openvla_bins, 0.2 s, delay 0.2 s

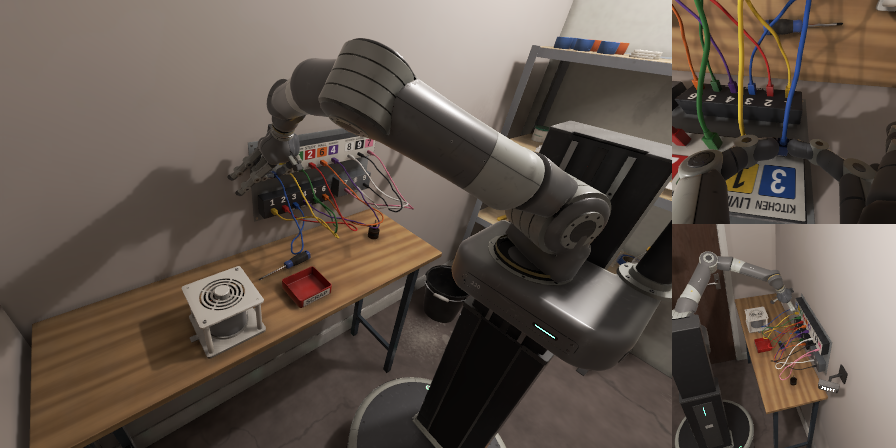R -191 -150 998, -27 51 81, -81 33 -48, 9, tips 0 -18 156, 30 126 156, 0 14 159, -30 123 158. Base. Camera 1562, 7 -83 -55

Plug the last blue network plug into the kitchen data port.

128 128 128 128 128 128 0 128 128 128 128 128 128 128 128 128 128 128 128 128 128 128
